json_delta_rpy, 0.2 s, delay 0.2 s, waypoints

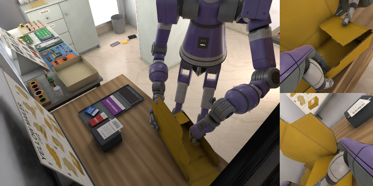R 449 -94 80, 57 80 -17, 79 -60 -13, 84, tips 18 -2 126, 21 97 126, 4 97 125, -12 97 122. L 467 74 46, -11 14 -98, -57 80 17, 21, tips 15 -26 124, 21 -63 125, 5 -62 125, -13 -59 121. Base. Camera 1012 45 883, -64 -30 -71, -35 93 -8

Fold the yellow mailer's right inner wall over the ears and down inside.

{"right": {"position": {"x": -0.6, "y": -0.7, "z": -2.3}, "rotation": {"roll": 0.0, "pitch": 0.1, "yaw": -0.3}, "grip": 0.79, "thumb": {"thumb_x": -2.5, "thumb_y": 5.0, "thumb_z": 0.0}, "index": {"index_x": 0.0, "index_y": -2.0, "index_z": 0.6}, "middle": {"middle_x": 0.0, "middle_y": -2.1, "middle_z": 0.0}, "ring": {"ring_x": -0.1, "ring_y": -1.4, "ring_z": 0.2}}, "left": {"position": {"x": -0.1, "y": 0.5, "z": -0.1}, "rotation": {"roll": -0.3, "pitch": -0.4, "yaw": 0.3}, "grip": 0.33, "thumb": {"thumb_x": -0.1, "thumb_y": 2.3, "thumb_z": 0.0}, "index": {"index_x": 0.0, "index_y": -5.6, "index_z": -0.4}, "middle": {"middle_x": -0.5, "middle_y": -6.5, "middle_z": 0.0}, "ring": {"ring_x": 1.1, "ring_y": -8.0, "ring_z": -0.1}}, "base": {"forward": 0.1, "left": 0.4, "turn_left": 0.0}}
